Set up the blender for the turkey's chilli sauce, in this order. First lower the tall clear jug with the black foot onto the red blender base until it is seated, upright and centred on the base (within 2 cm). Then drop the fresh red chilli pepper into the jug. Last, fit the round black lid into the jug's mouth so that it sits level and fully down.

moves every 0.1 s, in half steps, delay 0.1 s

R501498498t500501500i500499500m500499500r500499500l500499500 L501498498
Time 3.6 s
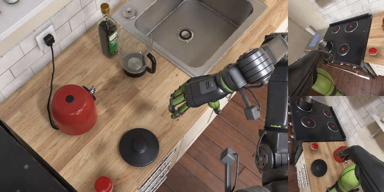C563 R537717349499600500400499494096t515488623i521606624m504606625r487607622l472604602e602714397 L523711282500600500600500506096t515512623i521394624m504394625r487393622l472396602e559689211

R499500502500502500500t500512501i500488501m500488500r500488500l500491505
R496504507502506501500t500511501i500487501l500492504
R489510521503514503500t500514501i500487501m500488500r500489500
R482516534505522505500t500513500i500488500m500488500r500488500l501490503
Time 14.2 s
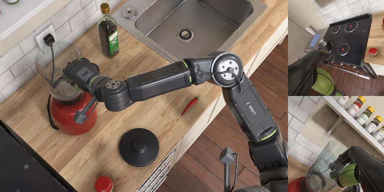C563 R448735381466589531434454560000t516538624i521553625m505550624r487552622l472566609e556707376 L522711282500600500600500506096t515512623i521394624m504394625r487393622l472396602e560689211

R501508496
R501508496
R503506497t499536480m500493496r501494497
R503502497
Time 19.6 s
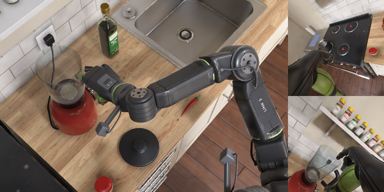C563 R466723368468590530434456561050t515503624i515593625m506544575r490540567l479539560e564701377 L522711282500600500600500506096t515512623i521394624m504394625r487393622l472396602e559689211

R573546526494500491500t500514500i500487500e544538559
R580552531492500492500t500514500i500487500
R582552530492500492500t500504500i500496500m500500499r500500499
R584552529491500490500t501516497i501484497m500500497r500500497l500500498
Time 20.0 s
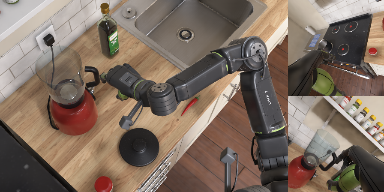C563 R481733375472593525432462563027t515518624i515577625m506543575r490540566l479539560e574708389 L523711282500600500600500506096t515512623i521394624m504394625r487393622l472396602e559689211

R584552529491500490500t500501500i500496500m500500499r499500500l501500500
R587552531493500489500t500498500i499500500m500500501r500500501l501500500
R587552531493500489500t501510498i501490498m501500500r500501500l500500499e540614549
R584552529491500490500t500499500i500501500m500500501r500500501l500500501
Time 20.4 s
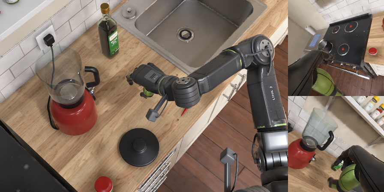C563 R500744383478595520430470565022t515521624i515572625m506543574r490540566l479539559e586724401 L523711282500600500600500506096t515512623i521394624m504394625r487393622l472396602e559689211

R582554530491500490500l500500501
R580550529493500489500r500500501l500500501
R571546525496500491500i499503501e503634497
R559538522496500493500e521590492
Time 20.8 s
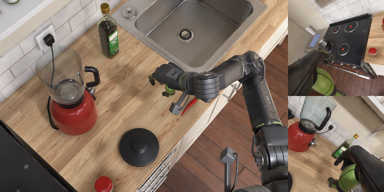C563 R517756390484598514428478566021t515522624i516572625m506543574r490540566l479539560e590755407 L523711282500600500600500506096t515512623i521394624m504394625r487393622l472396602e559689211

R556534523496500491500e540558494
R565542526496500491500e561554490
R577552532494502491500e574568483
R581560534492502492500e584572472
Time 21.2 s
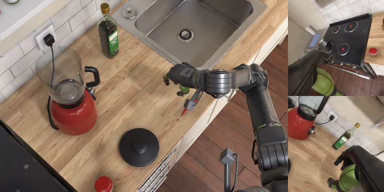C563 R530766395489599510427485567022t515521624i515573626m506543574r490540566l479539560e598772405 L522711282500600500600500506096t515512623i521394624m504394625r487393622l472396602e559689211

R579562533491500490500e592562465
R574566530493500489500e605544460
R572570529494500491500e613530451
R562566525494502493500e603518450
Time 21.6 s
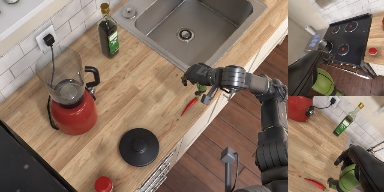C563 R547780403495600504427494568022t515521624i515573626m506543574r490540566l479539560e618785398 L523711282500600500600500506096t515512623i521394624m504394625r487393622l472396602e559689211

R553558521494502493500e578520452
R535544514495500495500
R520530507497500497500
R509514504
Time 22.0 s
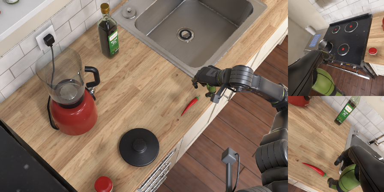C563 R557792407499600500427499568022t515521624i515573626m506543574r490540566l479539560e635790388 L523711282500600500600500506096t515512623i521394624m504394625r487393622l472396602e559689211

R502504499
hold
hold
hold
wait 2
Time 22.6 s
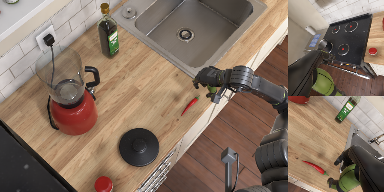C563 R558793407500600500427500568022t515521624i515573626m506543574r490540566l479539560e637791387 L523711282500600500600500506096t515512623i521394624m504394625r487393622l472396602e559689211

R496498499
hold
hold
hold
R498508499
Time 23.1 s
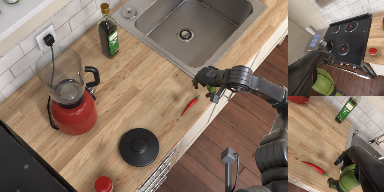C563 R557793407500600500427500568022t515521624i515573626m506543574r490540566l479539560e636791387 L523711282500600500600500506096t515512623i521394624m504394625r487393622l472396602e559689211

R494520500
R488538501
R484552502500502500500
R482564503
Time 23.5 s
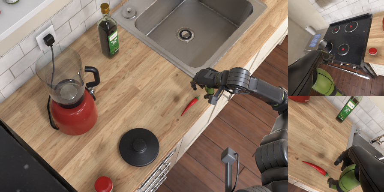C563 R556798408500600500427500569022t515521624i515573626m506543574r490540566l479539560e637792386 L523711282500600500600500506096t515512623i521394624m504394625r487393622l472396602e559689211

R484568502500502500500
R490562501
R495550497
R499536496
